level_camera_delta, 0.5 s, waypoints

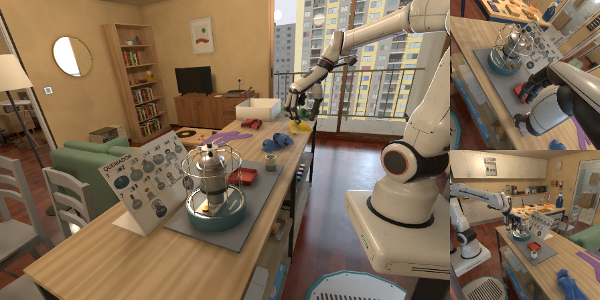R 299 271 884, 2 100 0, -100 2 -5, 36, tips 22 37 176, 33 94 178, 9 94 178, -14 57 94, -30 56 84. Camera 1426, -3 40 92, 100 8 0

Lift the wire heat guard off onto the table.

R316486431500486502501t500501500i500501500m500501500r500500500l500500501
